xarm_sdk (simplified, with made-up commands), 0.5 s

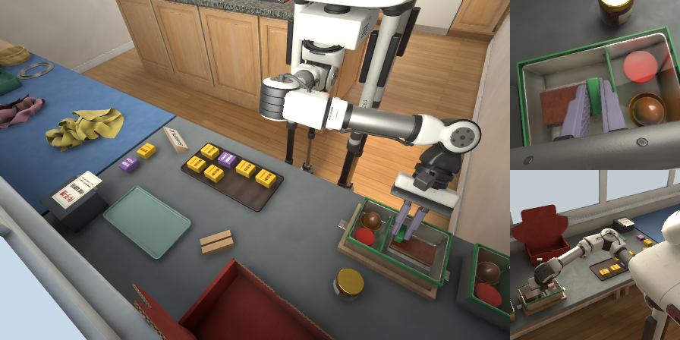R 647 395 938, 58 1 -81, 0 -100 -1, 14. Base. Camera 1029 302 1470, -51 -41 -75, -56 82 -7
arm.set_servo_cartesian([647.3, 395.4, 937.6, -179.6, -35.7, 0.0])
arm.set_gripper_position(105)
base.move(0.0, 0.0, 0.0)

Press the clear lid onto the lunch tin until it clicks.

arm.set_servo_cartesian([647.1, 395.4, 922.5, -180.0, -34.0, 0.4])
arm.set_gripper_position(1)
